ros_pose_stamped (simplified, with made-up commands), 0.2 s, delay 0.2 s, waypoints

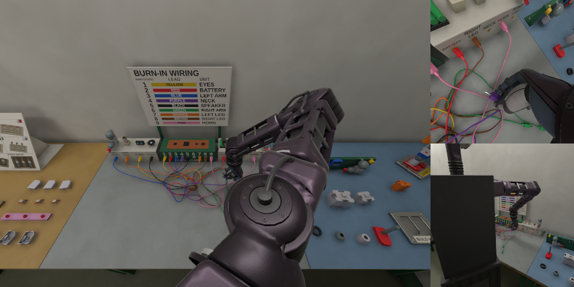R 242 -433 101, 44 34 -83, -63 -55 -55, 6, tips 12 30 105, 20 49 105, 6 49 105, -9 36 47, -18 35 43. Base. Head -60 46. Camera 89 -73 713, 35 -60 -72, -87 -50 0
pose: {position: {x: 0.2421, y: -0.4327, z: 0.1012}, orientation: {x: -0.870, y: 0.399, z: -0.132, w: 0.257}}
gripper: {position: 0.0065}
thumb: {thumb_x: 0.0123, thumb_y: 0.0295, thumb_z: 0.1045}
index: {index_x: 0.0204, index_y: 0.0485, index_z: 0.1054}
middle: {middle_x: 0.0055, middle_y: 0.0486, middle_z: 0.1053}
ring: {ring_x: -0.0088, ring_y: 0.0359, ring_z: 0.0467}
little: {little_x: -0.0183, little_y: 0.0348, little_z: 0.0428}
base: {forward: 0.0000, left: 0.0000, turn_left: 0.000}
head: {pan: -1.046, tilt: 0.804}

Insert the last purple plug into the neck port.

pose: {position: {x: 0.1898, y: -0.4756, z: 0.0878}, orientation: {x: -0.836, y: 0.496, z: -0.128, w: 0.196}}
gripper: {position: 0.0000}
thumb: {thumb_x: 0.0133, thumb_y: 0.0410, thumb_z: 0.1010}
index: {index_x: 0.0185, index_y: 0.0419, index_z: 0.1028}
middle: {middle_x: 0.0048, middle_y: 0.0428, middle_z: 0.1029}
ring: {ring_x: -0.0085, ring_y: 0.0357, ring_z: 0.0468}
little: {little_x: -0.0179, little_y: 0.0349, little_z: 0.0431}
base: {forward: -0.0004, left: -0.0001, turn_left: -0.001}
head: {pan: -1.044, tilt: 0.805}
